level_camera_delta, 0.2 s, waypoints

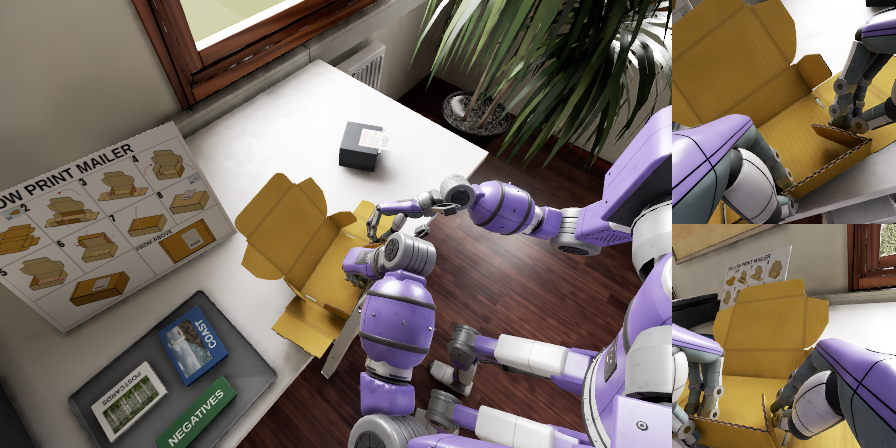R 115 686 374, -43 70 -56, -86 -14 49, 0, tips 14 41 124, 21 51 125, 4 49 124, -12 51 122. L 88 696 284, 18 98 -8, 86 -19 -47, 0, tips 14 -31 123, 20 -43 123, 5 -45 123, -12 -45 120. Base. Camera 1464, 2 85 52, 100 -3 0

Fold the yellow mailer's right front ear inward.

R498500498500500500500t501504499i500497499m500500500r500501500 L501509498499500500500t505469487i499512493m500505497r500501499 B500500500
